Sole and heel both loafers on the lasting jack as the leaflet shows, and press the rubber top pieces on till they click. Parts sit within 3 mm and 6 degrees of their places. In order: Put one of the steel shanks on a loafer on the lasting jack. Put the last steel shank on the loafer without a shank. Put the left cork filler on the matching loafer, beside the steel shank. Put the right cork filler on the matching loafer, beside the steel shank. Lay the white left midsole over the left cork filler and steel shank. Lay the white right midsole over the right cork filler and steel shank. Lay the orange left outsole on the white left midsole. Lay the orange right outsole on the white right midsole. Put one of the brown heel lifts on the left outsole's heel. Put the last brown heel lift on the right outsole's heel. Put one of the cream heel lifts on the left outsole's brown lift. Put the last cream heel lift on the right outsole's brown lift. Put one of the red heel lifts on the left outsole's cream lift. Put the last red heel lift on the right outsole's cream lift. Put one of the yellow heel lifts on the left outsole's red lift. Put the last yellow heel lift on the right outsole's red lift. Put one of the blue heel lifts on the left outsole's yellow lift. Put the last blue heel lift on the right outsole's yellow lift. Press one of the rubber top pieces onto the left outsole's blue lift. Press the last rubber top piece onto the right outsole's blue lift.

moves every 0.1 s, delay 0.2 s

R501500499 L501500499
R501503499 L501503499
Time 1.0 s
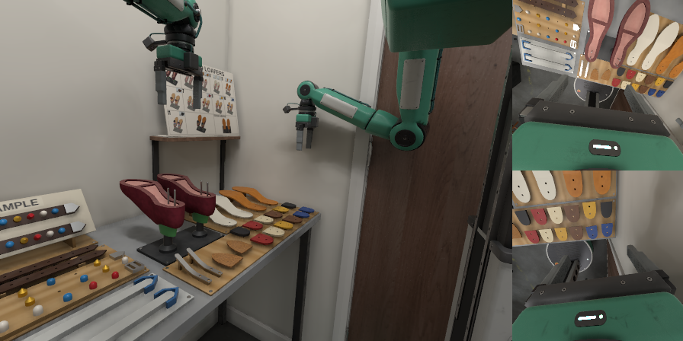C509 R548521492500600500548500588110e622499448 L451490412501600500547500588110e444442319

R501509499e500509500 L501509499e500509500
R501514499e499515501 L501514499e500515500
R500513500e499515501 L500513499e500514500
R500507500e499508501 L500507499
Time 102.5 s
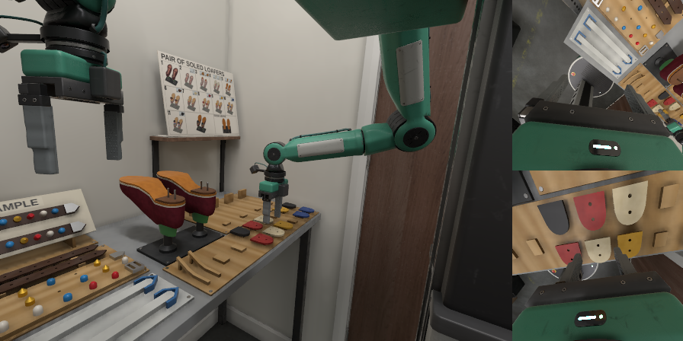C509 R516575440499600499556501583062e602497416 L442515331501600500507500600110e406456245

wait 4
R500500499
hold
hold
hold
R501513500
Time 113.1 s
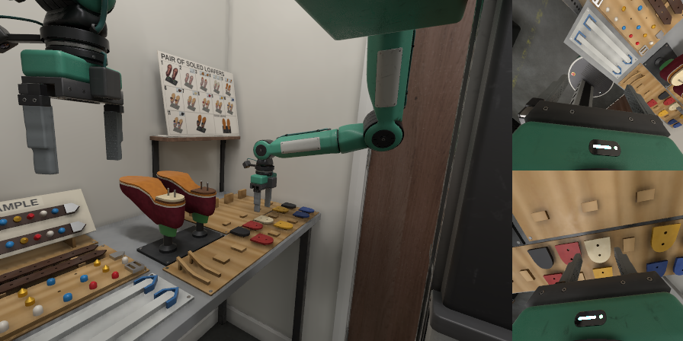C509 R508575466499600499555501584062e589498426 L442516331501600500507500600110e406456245

R500524500
R500524499
R500518499
R501510499
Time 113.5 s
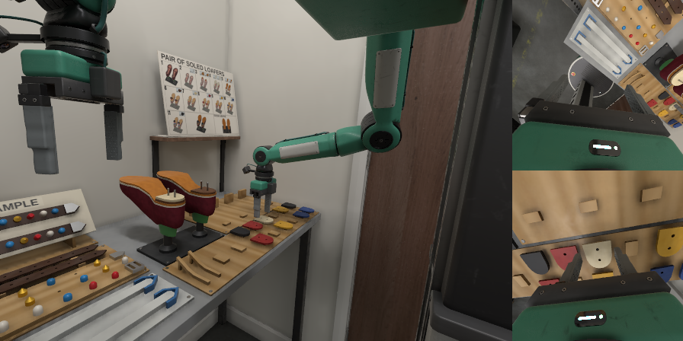C509 R508582467499600499555501584062e587499425 L442516331501600500507500600110e406456245

hold
hold
R501501500500500500483
hold
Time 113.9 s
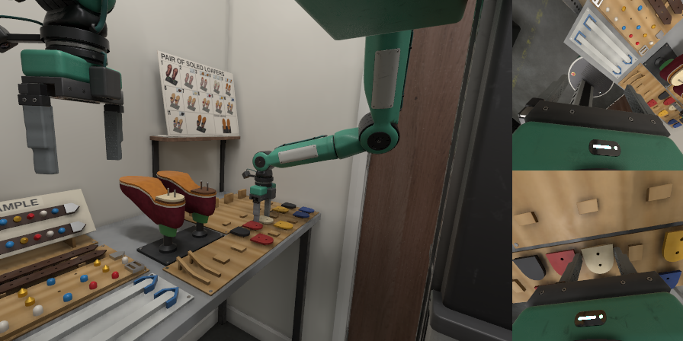C509 R508585466499600499555501584062e585500425 L442515331501600500507500600110e406456245

R500500499
hold
hold
hold
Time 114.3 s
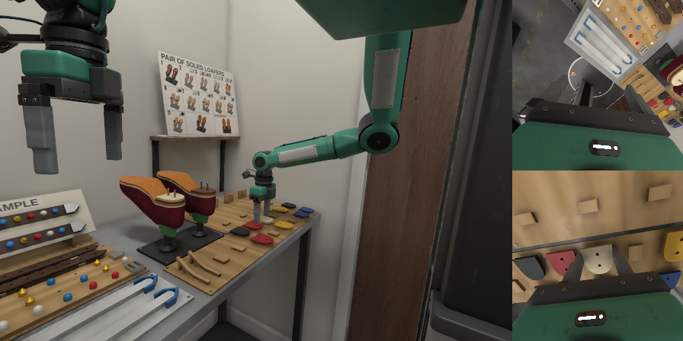C509 R508585466499600499555501584055e585500425 L442516331501600500507500600110e406456245

R500486498
R497470496
R490461491
R482459485
R478458482
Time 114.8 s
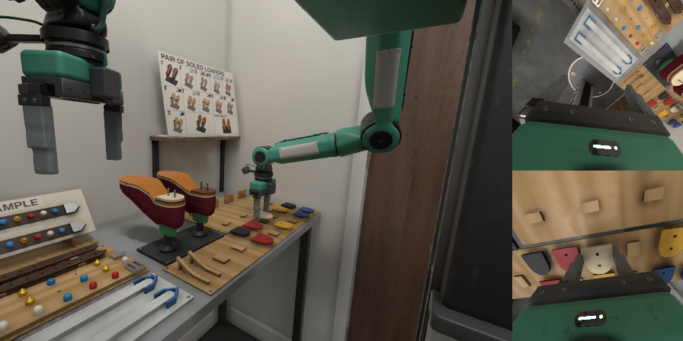C509 R507577465499600500555501584055e588499426 L442515331501600500507500600110e406456245

R478458481
R478459481
R477459481
R476460480
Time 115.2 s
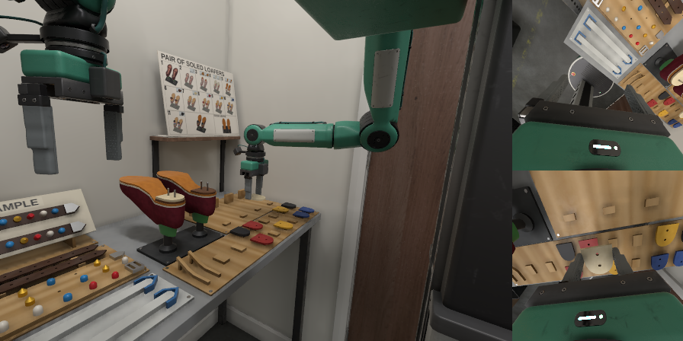C509 R497558458499600500555501584055e584499427 L442516331501600500507500600110e406456245

R474463478
R470472475
R465481472
R462492469
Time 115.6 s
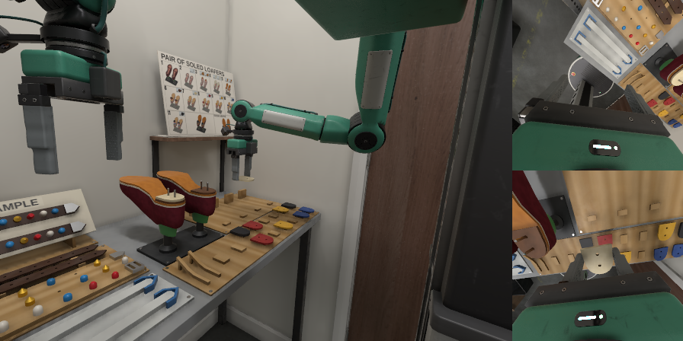C509 R486541449499600500555501584055e573501428 L442516331501600500507500600110e406456245

R462500469500501500500
R466505472
R471505476
R480504484
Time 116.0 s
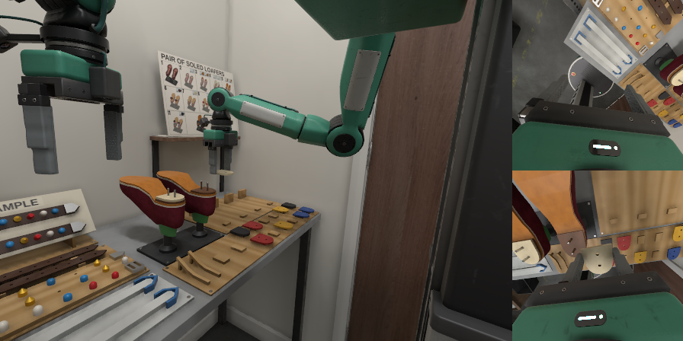C509 R471538438500600499555501583055e560504424 L442516331501600500507500600110e406456245

R489503491
R496502495
hold
hold
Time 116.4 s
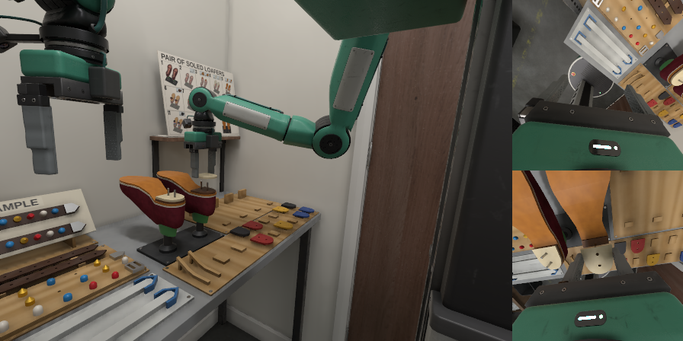C509 R460539431500600499555501583055e550505421 L442516331501600500507500600110e406456245

hold
hold
hold
R501501500
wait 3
R501504500
R501508500500501500500
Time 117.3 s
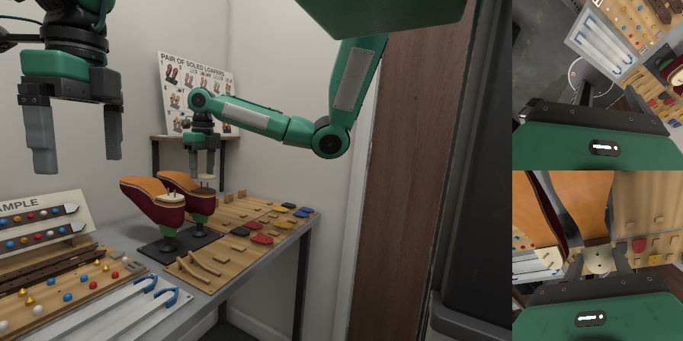C509 R460540431499600499555501583055e550505421 L442516331501600500507500600110e406456245

R501509500
R501507500
R501506500
R501505500
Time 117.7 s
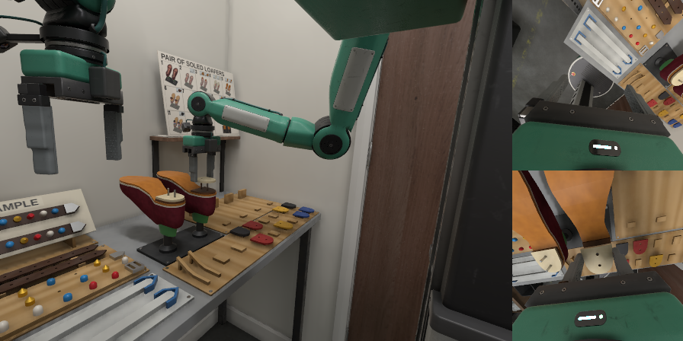C509 R460543431500600499556501583055e551505420 L442516331501600500507500600110e406456245

R501503500
hold
hold
R501510499
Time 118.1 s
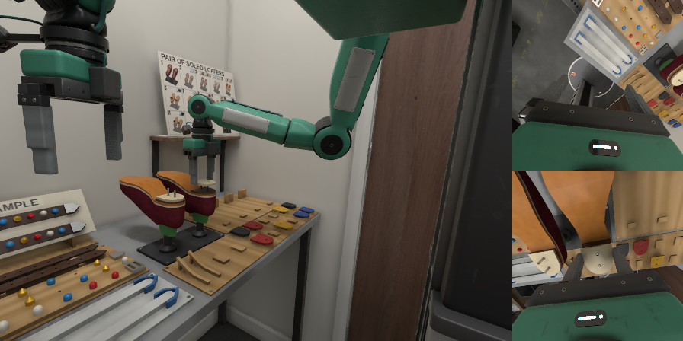C509 R460544431500600499556501583055e551505420 L442516331501600500507500600110e406456245

R501518499500500500510
R501514500
hold
hold
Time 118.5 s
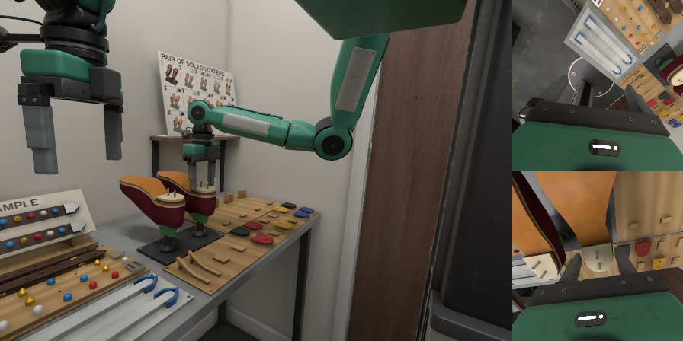C509 R460549431500600499556501583065e551506419 L442516331501600500507500600110e406456245

hold
hold
R501486500
R504472499
R512469499
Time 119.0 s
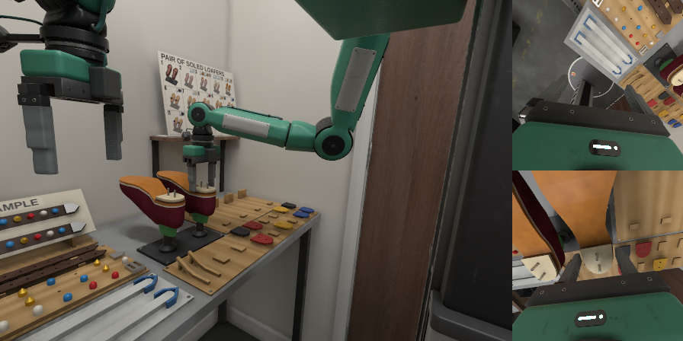C509 R460547431500600499556501583065e551506419 L442516331501600500507500600110e406456245

R524474498
R537484496
R546495496500500500497
R550504495
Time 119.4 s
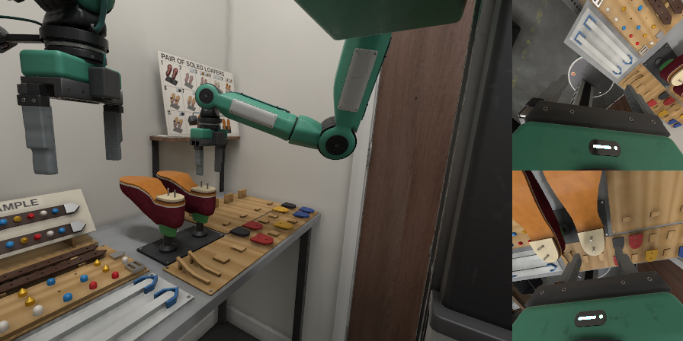C509 R470535430499600499556501583065e559506421 L442516331501600500507500600110e406456245

R549511495
R543522496
R537532497
R528540497500499500500
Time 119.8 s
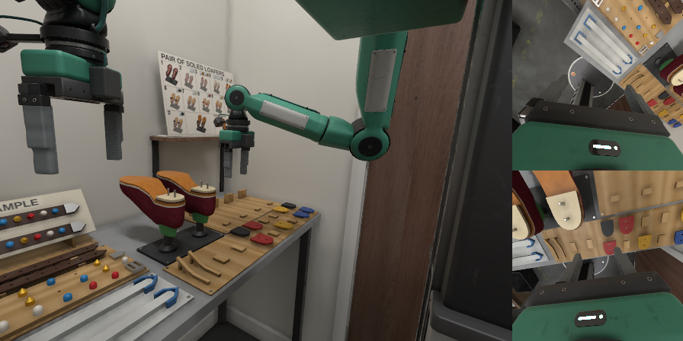C509 R488538428499600499556501583062e576505419 L442515331501600500507500600110e406456245

R521545497
R518547498
R516546498
R514541499
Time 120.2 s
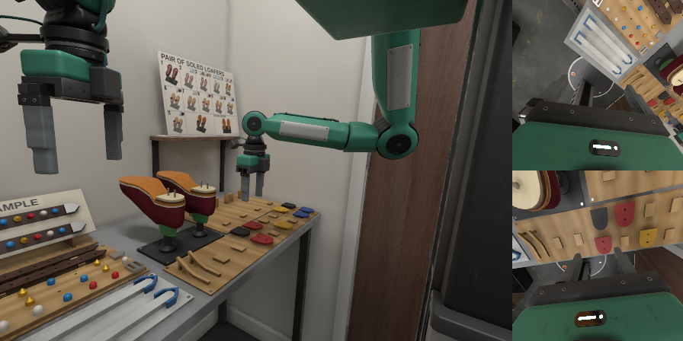C509 R500559426499600499555501583062e592502413 L442515331501600500507500600110e406456245

R512534499
R509524499
R506514499
R503507499
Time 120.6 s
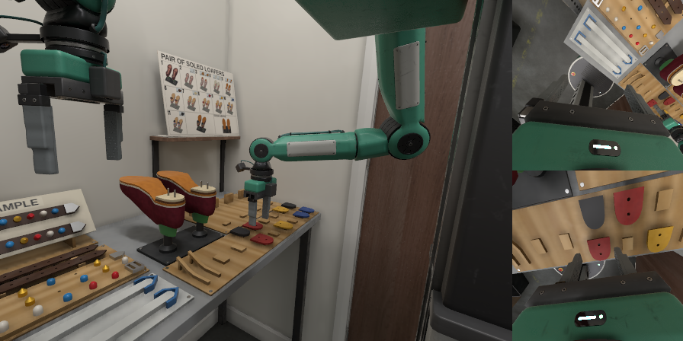C509 R505574426499600499555501583062e595502411 L442515331501600500507500600110e406456245

hold
R500501500
hold
hold
hold
